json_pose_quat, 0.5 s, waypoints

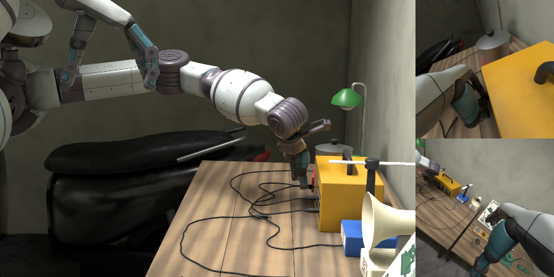R 494 -486 428, 0 0 -100, 100 0 0, 119, tips 21 -14 152, 30 130 154, 6 130 155. L 946 109 38, 18 -11 -98, -5 -99 10, 0, tips 23 -43 133, 27 -70 135, 9 -55 79. Base. Camera 659 -1546 558, 1 98 -22, 100 -1 0
{"right": {"position": [0.494, -0.486, 0.428], "rotation": [0.000, 0.707, 0.707, 0.000], "gripper": 0.119, "thumb": [0.021, -0.014, 0.152], "index": [0.030, 0.130, 0.154], "middle": [0.006, 0.130, 0.155]}, "left": {"position": [0.946, 0.109, 0.038], "rotation": [0.053, 0.994, -0.021, 0.090], "gripper": 0.000, "thumb": [0.023, -0.043, 0.133], "index": [0.027, -0.070, 0.135], "middle": [0.009, -0.055, 0.079]}, "base": [0.000, 0.000, 0.000]}

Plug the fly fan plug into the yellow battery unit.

{"right": {"position": [0.494, -0.486, 0.427]}, "left": {"position": [0.953, 0.107, 0.037], "rotation": [0.049, 0.994, 0.027, 0.093], "thumb": [0.028, -0.064, 0.122], "index": [0.031, -0.050, 0.124], "middle": [0.009, -0.056, 0.080]}}
